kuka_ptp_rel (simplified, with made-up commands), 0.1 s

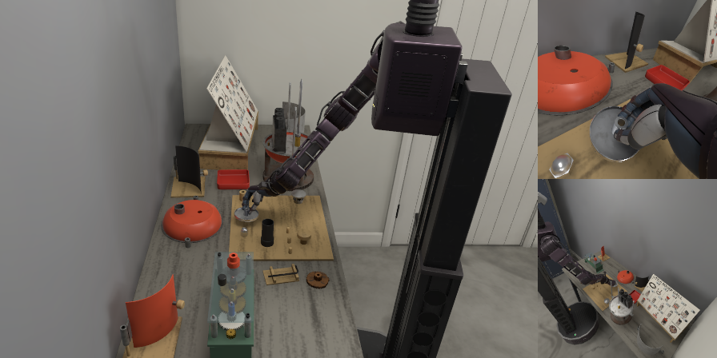R joints 27 25 -79 59 -19 -44 147, 483 -154 55, 33 31 -89, 69 -73 0, 12, tips 13 25 104, 20 51 106, 5 48 105, -9 36 47, -18 35 43. Torso joints 921. Base. Camera 170 1115 983, 16 -84 -52, -98 -20 3

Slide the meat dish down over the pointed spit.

PTP_REL {A1 0.97, A2 3.00, A3 -0.48, A4 6.27, A5 2.44, A6 -2.82, A7 -2.16}
GRIP(0.0)
